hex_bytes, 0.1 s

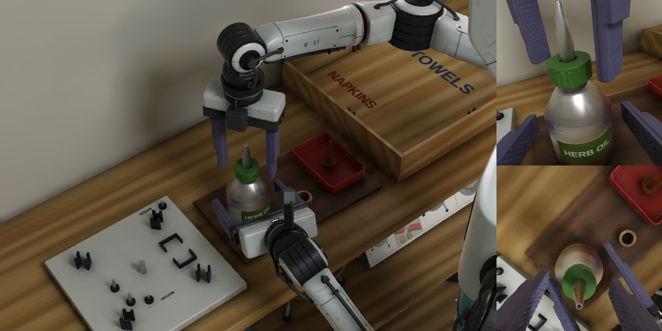R -34 1050 1009, 0 100 0, 94 0 -34, 80. L -33 1134 1006, -34 37 86, 93 0 37, 110. Base. Camera 2013, -2 72 69, 100 3 0

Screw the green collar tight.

8008046FE80080080060580A801736800800800242800800800
